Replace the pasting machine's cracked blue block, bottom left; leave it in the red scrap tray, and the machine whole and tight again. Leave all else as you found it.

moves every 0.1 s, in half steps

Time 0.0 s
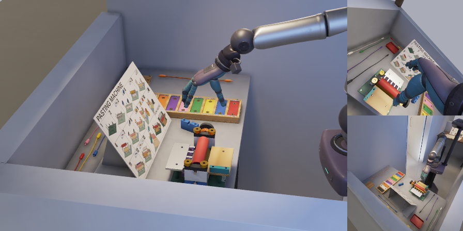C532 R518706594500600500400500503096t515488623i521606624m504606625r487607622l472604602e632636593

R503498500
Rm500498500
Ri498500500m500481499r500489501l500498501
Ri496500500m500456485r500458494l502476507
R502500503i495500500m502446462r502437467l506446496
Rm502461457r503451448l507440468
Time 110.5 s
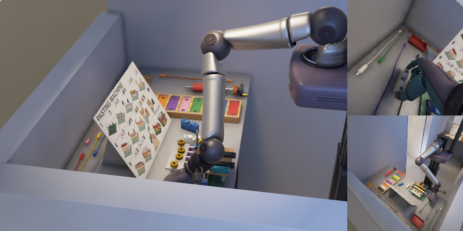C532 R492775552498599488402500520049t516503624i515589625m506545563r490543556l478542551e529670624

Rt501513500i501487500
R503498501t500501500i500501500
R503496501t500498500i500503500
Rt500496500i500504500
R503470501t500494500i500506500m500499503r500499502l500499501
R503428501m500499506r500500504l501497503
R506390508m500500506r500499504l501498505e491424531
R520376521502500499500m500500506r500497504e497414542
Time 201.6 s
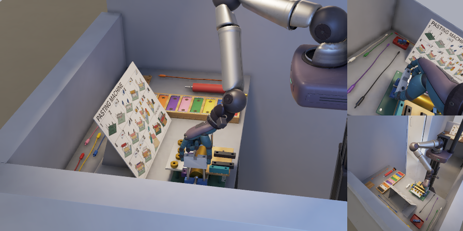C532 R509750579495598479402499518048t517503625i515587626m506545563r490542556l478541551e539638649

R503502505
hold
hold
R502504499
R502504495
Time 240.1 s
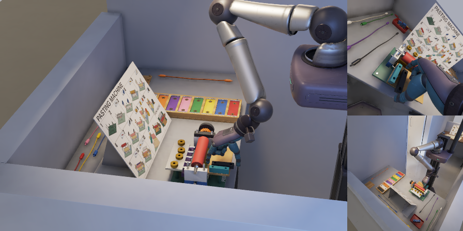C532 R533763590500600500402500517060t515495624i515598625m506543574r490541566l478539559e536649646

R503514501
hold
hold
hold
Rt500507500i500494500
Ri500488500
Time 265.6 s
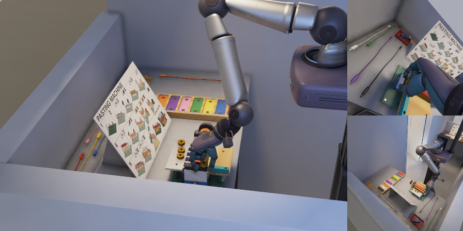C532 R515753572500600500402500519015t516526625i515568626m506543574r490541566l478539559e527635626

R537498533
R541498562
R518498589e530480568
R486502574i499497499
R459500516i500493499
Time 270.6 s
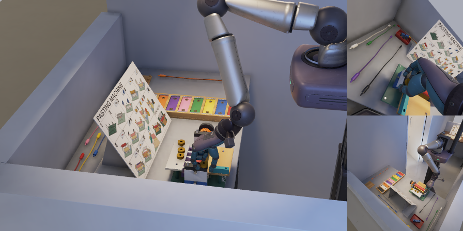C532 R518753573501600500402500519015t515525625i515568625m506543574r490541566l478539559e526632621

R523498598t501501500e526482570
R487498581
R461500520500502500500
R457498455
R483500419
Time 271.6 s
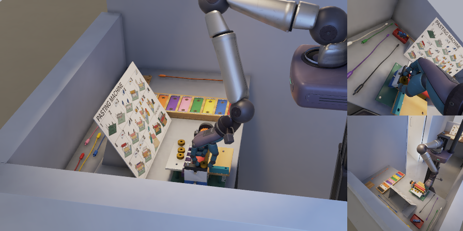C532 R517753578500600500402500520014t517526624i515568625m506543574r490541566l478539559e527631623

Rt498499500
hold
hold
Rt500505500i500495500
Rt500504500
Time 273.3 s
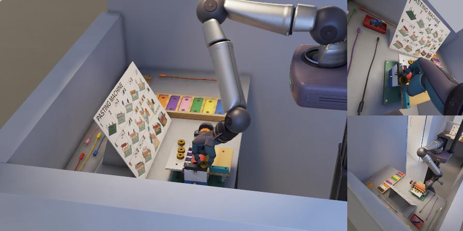C532 R516753578500600500427500568008t510530624i516563625m506543566r490541559l478541553e525639622

R505498502502536499500t511524492i503478492m500501498r500501498l500501498
R505498502500528500500t511523492i502479492m500501498
R504498503500524500500m500501499r500501499
R504498503500524500500t512521493i501480493
R505498502500524500500i502481493r499501499
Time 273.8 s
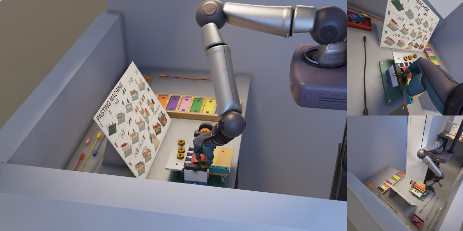C532 R516753578500600500444500583009t511530624i516563625m506545563r490542556l478542551e525642620

R503498501500496500500t512521493
hold
hold
hold
Rt512521493
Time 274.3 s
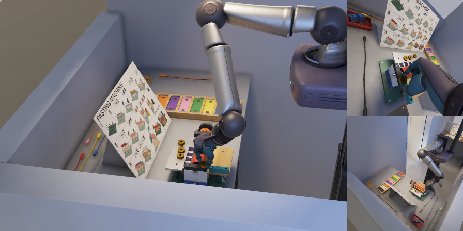C532 R517753578500600500442500582009t512530624i516563625m506545563r489543556l478542551e525642620

Rt509516495i501486495
Rt503506499i500495499
R501496502t500499500i500501500
R501494502t500497500i500503500
R503486501t501495500i500505500
R502454504500496500500t503492500i500508500m500499505r500500503l501498502
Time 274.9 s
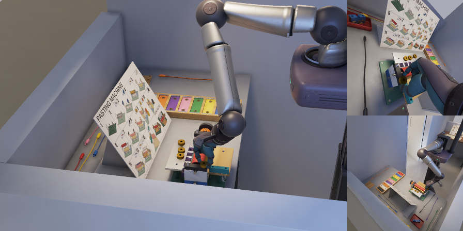C532 R516752578500600500442500582015t512526624i516567626m506545563r489543556l478542551e525641620

R497422508500490500500t502495500i499505500m500498507r500499504l501497503e513436529
R483426524500476500500t502498500m500499507r500498507l501498506
R469456540500464500500m500500506r500499504
R458494555500454500500r500501503l500500503
R454518559500452500500t501500500r500500502l500500502
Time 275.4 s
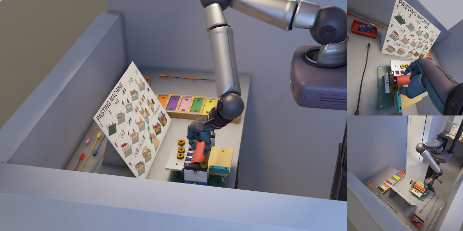C532 R512742583500600500429500570021t514521624i515572626m506543573r490541563l479539557e528629628

R454530559498450501500m500500501r500500502
R454536559498452501500l500500502
R454536559498452501500r500499501
R454538559500452500500r500499501e524504548
R456542556500450500500l501500500
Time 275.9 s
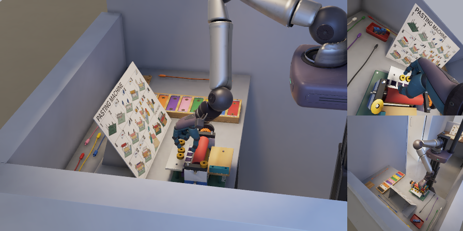C532 R501749596500600500409500541021t515521624i515572626m506543574r490540565l478539560e533626638

R463546550500454500500
R475534535500466500500
hold
R498504505
hold
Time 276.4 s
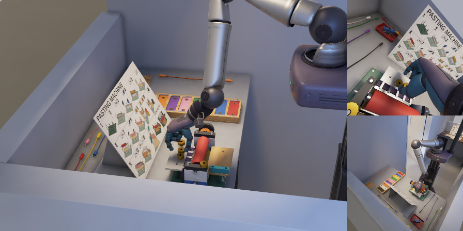C532 R496756602501600500402501519021t515521624i515572626m506543574r490540566l479539559e536628643

hold
R505516502
R509534504
R510542506
R507538505
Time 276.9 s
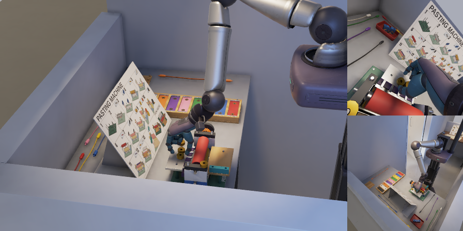C532 R497760603501600500402501519021t515521624i515572626m506543574r490540566l479539559e536632644

R505524502
R503512501
hold
hold
hold
Rt500511500i500489500
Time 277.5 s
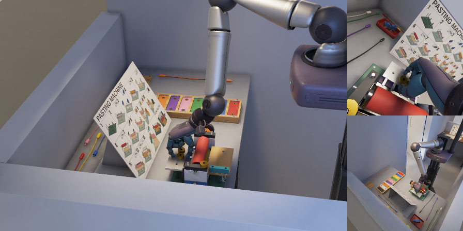C532 R497763603501600500402501519021t515521624i515572626m506543574r490540566l479539559e535636644

Rt500504500i500495499
Rt500502500i500496499
Rt500501500i500497500
Rt501509498i501489498m500500499r500500499l500500499
Rt501517496i502483495m500500497r500500497l500500497
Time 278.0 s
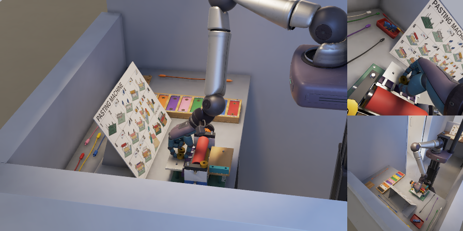C532 R497763603501600500402501519011t515527624i515564625m506543573r490540565l479539559e535636644

Rt502520494i503481493m500500497l501500497
Rm500500497r500500497
R504484494m500500497r500500497l501501497
R508460480i503481494m500500497e502470499
R514440457m500500497r500501497l500500498e497456486
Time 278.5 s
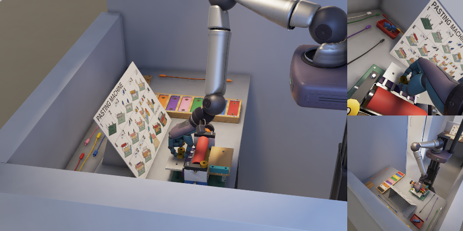C532 R498761602500600500402501519009t515529624i515563625m507543568r490540560l479540555e535634644

R521434431m500500497r500501497l500500498e488454468
R527440412
R532448399t501519494m500500497r500501498l500501498
R528462414500502500500
R519478445
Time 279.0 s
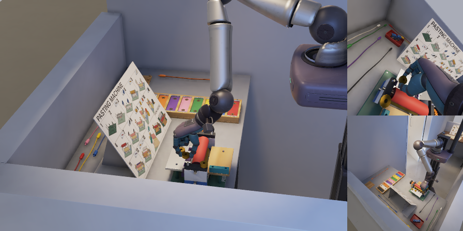C532 R502750587500600500402500520009t515529624i515563625m507543564r490541557l478540552e531626634

Rm500501499r500501499l500501499
hold
hold
R504498498
R504500494
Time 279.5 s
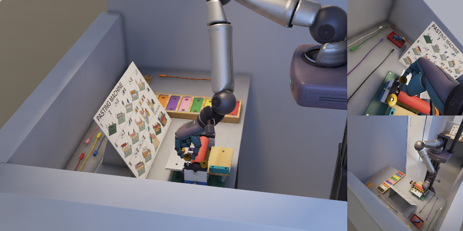C532 R503748582500600500402500520010t515529624i515563625m507544563r490542556l478541551e530626632

R504506494
R503514496
R502520499
R503522501
R503518501
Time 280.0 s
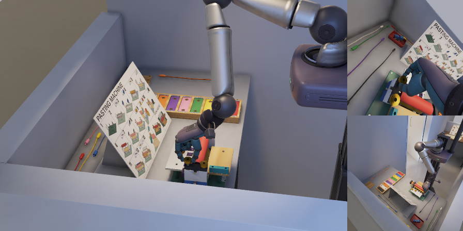C532 R503751581500600500402500520010t515529624i515563625m507544563r490542556l478541551e529629631

hold
R503502501
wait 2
Rt501510498i502490497
Rt500501500i500499500
R502498499t500498500i500502500
R501498493t500497500i500503500
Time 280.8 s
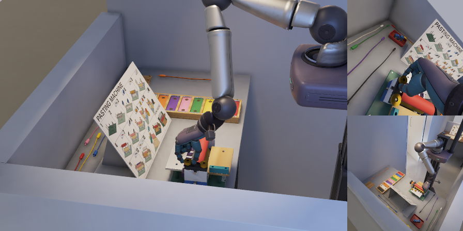C532 R503752581500600500402500520012t515527624i515565626m507544563r490542556l478541551e529630631

R497498472e494510488
R498498461e489512474
R518498482t500501500i500502500m500499505r500498503l501498502e495510491
R538498521t500501500m500499507r500498506l501498505
R530498568m500499507r500500505l501498505
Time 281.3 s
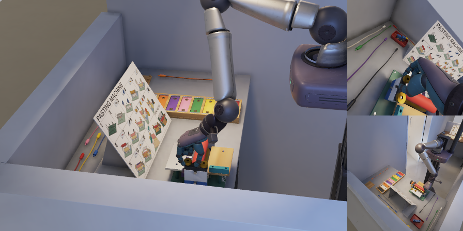C532 R505752577500600500402500520015t515526624i515568626m507543567r490541559l479540553e528631629

R501498587m500500502r500500503
R470500551500502500500i499493499m499500503r500500502l500500502
R449498483r500500502l500500502e492498479
R466498423m500500502r500500502e474514439
R499500404t500499500m500501502r500500502l500500502e471522434
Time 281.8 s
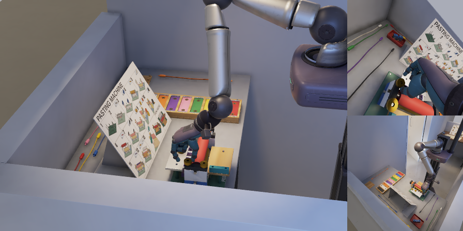C532 R501752583500600500402500521019t507522624i515568626m506543572r490541564l479539558e530629631

R535498446t508504500
R553500516t507507500r500499501
R540498579t502502500m500500501
R507498597r500500501
R473500556t499499500i499495499e515486530
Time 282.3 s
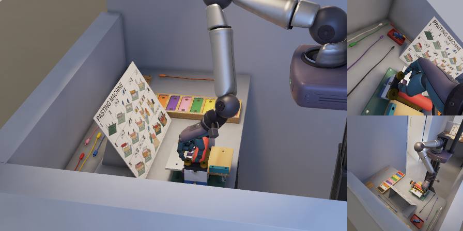C532 R506752586500600500402500521015t516526624i515569626m506543574r490540566l479539559e530629633

R452498484e493498481
R465498421e474510439
R499500404e471522429
R534498447t507505500
R554500518t506507500
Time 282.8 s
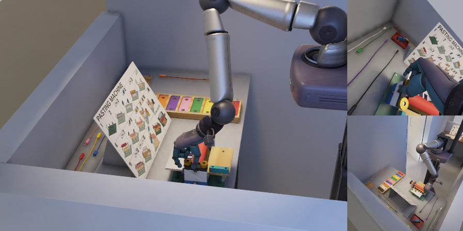C532 R503753575500600500402500521016t515525625i515568625m506543574r490540566l479539559e527631626

R538498579t501502500
R507498597
R472500555t499499500e514486529
R451498482e492498479
R465498421e475512441
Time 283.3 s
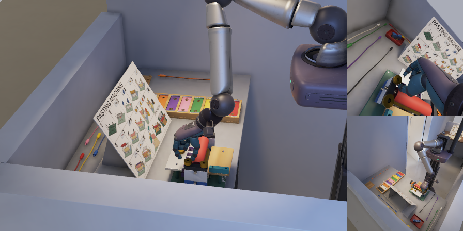C532 R502752586500600499402500521015t515526625i515568625m506543574r490540566l479539559e530628633

R499500404
R535498446t509505500
R553500516t507507499
R540498579t502502500
R507498597t499500500e531482570
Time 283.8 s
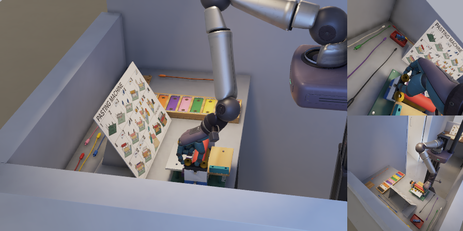C532 R506752582500600500402500520017t516526624i515573626m506543574r490540566l479539559e528630628

R472500555
R452500484
R465498421
R498500403
R534498447t508504500e486516469
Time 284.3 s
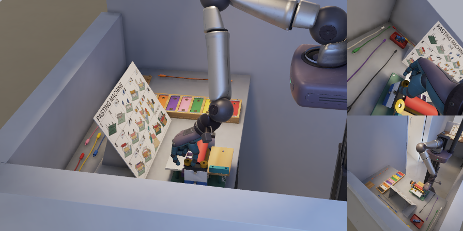C532 R501752578500600499402500520021t510520625i515568625m506543574r490540566l479539559e528629626

R554500518t507507500e505508520
R541498580t502502500e524492560
R507498597e529482566
R472500555t499499500e514484527
R451498482e492494479
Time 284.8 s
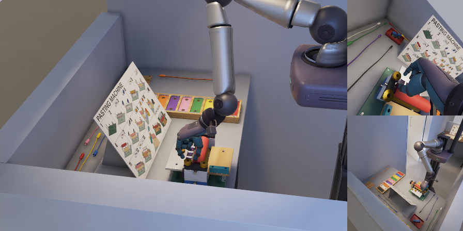C532 R504753587500600500402500521015t515526625i515569625m506543574r490540566l479539559e530628633

R465498421
R499500404
R535498446t508505500
R554500518t506507499
R538498579t501502500e524490560
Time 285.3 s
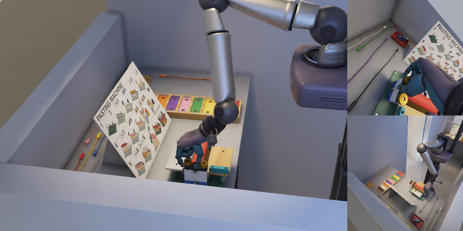C532 R506753577500600500402500520015t516526624i515569626m506543574r490540566l479539559e527629624

R505498598e530480572
R473500556e514488529
R452498484e493494481
R467500431
R499500418
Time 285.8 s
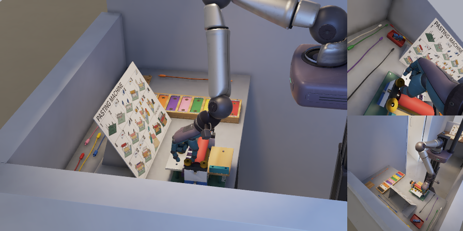C532 R501753581501600500402501521021t507520625i515568625m506543574r490540566l479539559e529627628

R514498435
Rt508507499
Rt502502499
hold
Rt499499500
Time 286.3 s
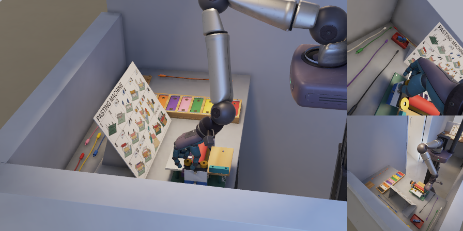C532 R502753575500600500402500521015t516526624i515568625m506543574r490540566l479539559e526629623

hold
R514498511
R538498530
R540498561
R518500589e526486565
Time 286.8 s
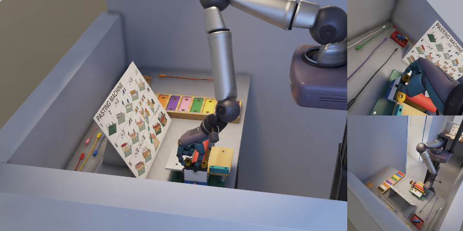C532 R506752580500600500402500520018t515526624i516574626m506543574r490540566l479539559e528629626

R485502577e522484552
R457500517i500493499e504492507
R454498449i500498499
R480498403
R518498421t503502500i500501500
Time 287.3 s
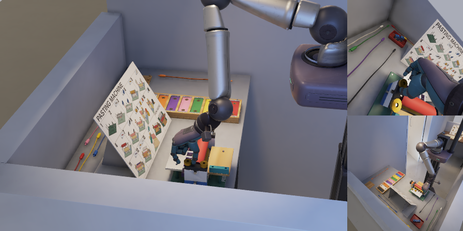C532 R501753578500600499402500520020t511520625i515567625m506543574r490540566l479539559e528628626

R546498481t508508500
R551500553t503503500
R525500597t500501500e527488571
R486498579
R458500519i499493499
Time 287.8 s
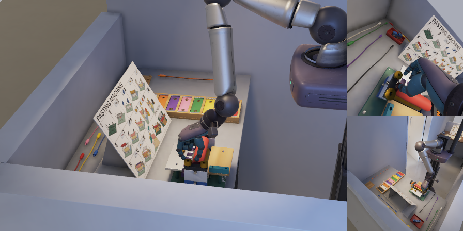C532 R505753587500600500402500521015t515526624i515569625m506543574r490540566l479539559e530627630

R454498449i500498500
R480500403i500499500e473516429
R518498421
R548498480t510507500
R550500551t503503500
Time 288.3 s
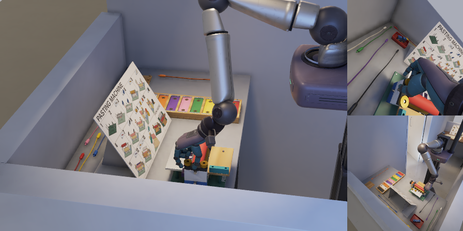C532 R505753576500600500402500521015t516525624i515568625m506543574r490540566l479539559e526628622

R525498597
R486498579t499500500
R459500521i499493499e504492503
R454500449i500498500e485504461
R481500404e475518432
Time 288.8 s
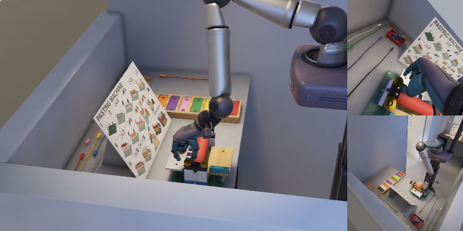C532 R501753583500600500402500521019t508522624i515568625m506543574r490540566l479539559e529626627

R518498421
R547498478t510507500
R550498551
R525498597t501501500
R487498581t499500500
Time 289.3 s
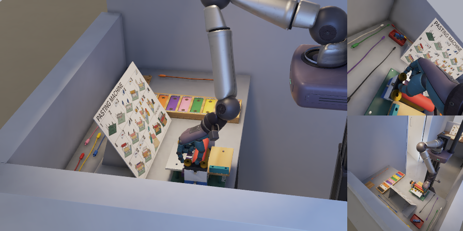C532 R506753584500600500402500521016t516526625i515571626m506543574r490540566l479539559e528627626

R459500521e504492503
R456498448e485506458
R480500403e475516428
R518498421e481514449
R547498478t509507500e495510489
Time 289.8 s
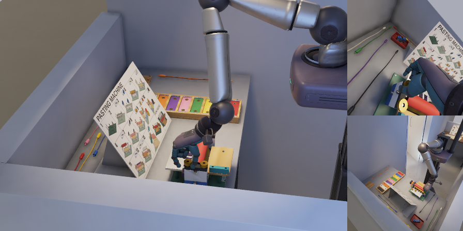C532 R502753575500600500402500521016t514524625i515568626m506543574r490540566l479539559e526627621

R549500553e513498543
R525498597t501501500e525484572
R487498581
R458500519t499500500i499494499
R454500449
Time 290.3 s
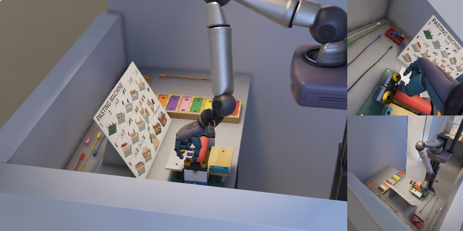C532 R502753586500600499402500521015t515526625i515568626m506543574r490540566l479539559e529626628

R480500403
R518498421
R548498480t510508500e495510491
R549498552t503503499e513500543
R526498599e525490572
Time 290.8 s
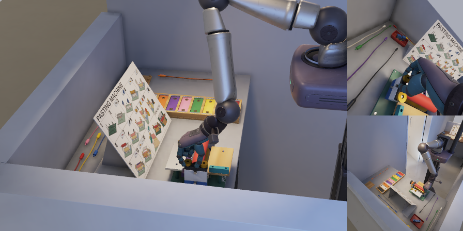C532 R506753577500600500402500520015t516526624i515569626m506543574r490540566l479539559e527627622

R487498581i500499500e521484554
R461500520i500494499e503492501
R453498447e485502452
R479498401i500499500e475512425
R518498421
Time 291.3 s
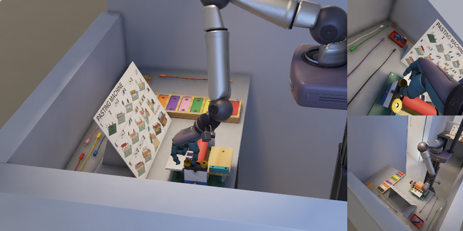C532 R501753578500600499402500520020t511521624i515568626m506543574r490540566l479539559e527626622

R548498480t509508500
R551500553t502503500
R523498598
R487498581
R459500521e504492507
